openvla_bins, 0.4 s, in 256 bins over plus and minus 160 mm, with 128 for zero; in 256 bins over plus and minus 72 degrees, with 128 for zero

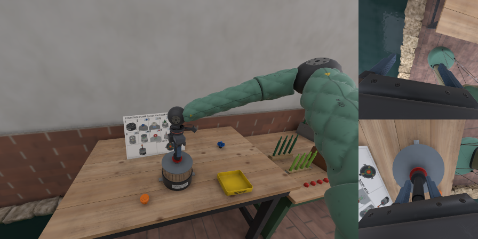R -11 170 668, 0 90 44, 34 42 -84, 40. L -632 219 225, 0 90 44, 98 -9 20, 110. Base. Camera 640, 0 -90 -44

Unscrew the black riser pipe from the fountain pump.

128 128 128 128 128 128 0 128 128 128 128 128 128 255 128 128 128
